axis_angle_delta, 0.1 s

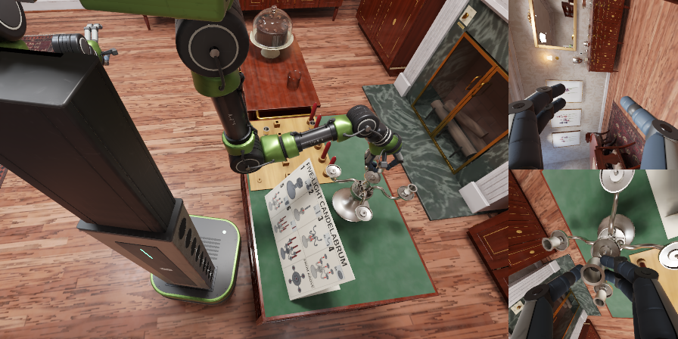R 184 -733 1083, -2 -31 -95, 8 95 -31, 21, tips 0 -20 144, 12 18 146, -12 19 146. L 501 326 1232, 95 24 -18, -17 -4 -98, 80, tips 0 49 146, 12 -48 147, -12 -48 147. Base. Camera -347 -345 1817, 53 5 -85, 12 -99 2

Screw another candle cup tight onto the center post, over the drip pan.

right position: -0.1 0.1 0.0; rotation: 0.99 0.10 0.01 0.5; gripper: 0.6; thumb: 0.0 1.2 -0.4; index: 0.0 -1.3 -0.5; middle: 0.0 -1.0 -0.3
left position: 0.0 0.0 0.0; rotation: -1.00 0.08 -0.01 0.1; gripper: 8.0; thumb: 0.0 0.0 0.0; index: 0.0 0.0 0.0; middle: 0.0 0.0 0.0
base: 0.0 0.0 0.0
